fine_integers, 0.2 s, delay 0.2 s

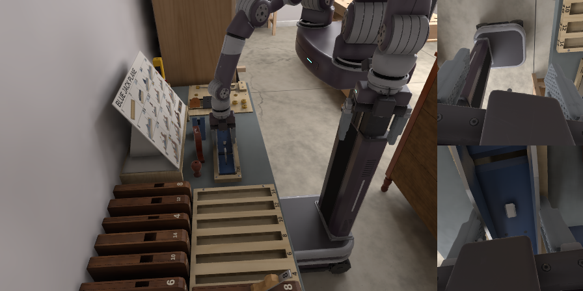R 439 53 37, -5 0 -100, 100 -2 -5, 64. L 132 445 322, 0 -1 -100, 96 -28 0, 94. Base. Camera 480 945 716, -1 -79 -62, -100 5 -5
43939,5259,3709,-22154,-21783,488,6380,13206,44482,32196,25021,18826,-96,9400,0,0,0

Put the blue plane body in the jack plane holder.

43678,5297,3381,-22428,-22049,153,5363,13164,44445,32218,25019,18822,-79,9400,2,7,2
